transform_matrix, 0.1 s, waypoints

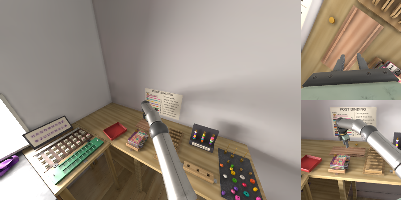R 793 53 92, 15 -16 -98, -99 -8 -13, 38. Base. Camera 23 139 736, 88 -11 -46, -12 -99 0
matrix: 0.057 -0.988 0.146 0.793 -0.983 -0.080 -0.164 0.053 0.174 -0.134 -0.976 0.092; gripper: 0.038
base: 0.000 0.000 0.000

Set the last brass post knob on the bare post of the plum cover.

matrix: 0.257 -0.943 0.212 0.810 -0.938 -0.296 -0.178 0.031 0.231 -0.153 -0.961 0.082
base: 0.000 0.000 0.001
